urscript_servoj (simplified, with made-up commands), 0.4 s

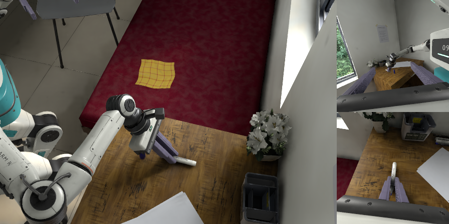R joints 54 72 -63 113 -136 84 87, 490 -462 18, 39 -39 -83, -71 -70 0, 15. L joints 23 40 -6 130 -67 62 -33, 356 48 293, 8 -99 -7, -100 -8 0, 128. Torso joints 242. Camera 270 -845 908, 27 50 -82, 87 -49 -1
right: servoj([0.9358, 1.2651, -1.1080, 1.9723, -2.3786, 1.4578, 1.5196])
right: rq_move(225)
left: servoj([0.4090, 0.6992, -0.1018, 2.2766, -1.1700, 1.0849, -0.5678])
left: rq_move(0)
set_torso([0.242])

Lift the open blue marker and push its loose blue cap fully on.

right: servoj([0.9700, 1.2718, -1.0831, 1.9873, -2.3435, 1.5031, 1.4934])
right: rq_move(255)
left: servoj([0.4667, 0.6672, -0.1655, 2.2556, -1.2069, 1.0928, -0.6086])
left: rq_move(80)
